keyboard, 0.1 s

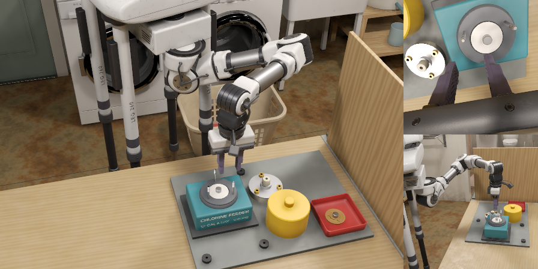R 72 934 968, -1 100 -1, -97 -1 -24, 36. Base. Camera 1110, 0 65 76, 100 0 0

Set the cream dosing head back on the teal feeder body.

> d20 f4 w11
